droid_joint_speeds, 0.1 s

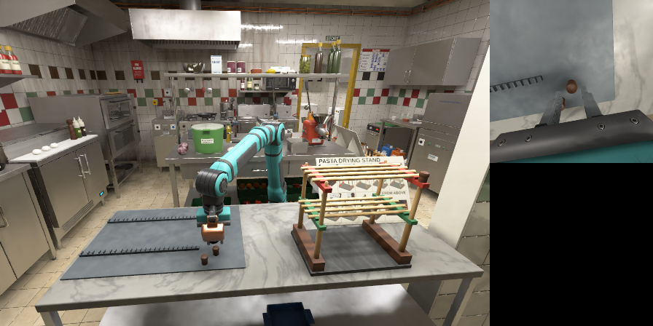R joints 52 14 86 0 80 -32, 520 -578 66, 0 0 -100, 33 94 0, 35. Base. Camera 1146 -753 589, -85 40 -34, 42 91 0

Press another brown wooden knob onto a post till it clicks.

[-0.01, 0.03, 0.15, 0.00, -0.18, 0.01, 0.68, 0.000, 0.000, 0.00]
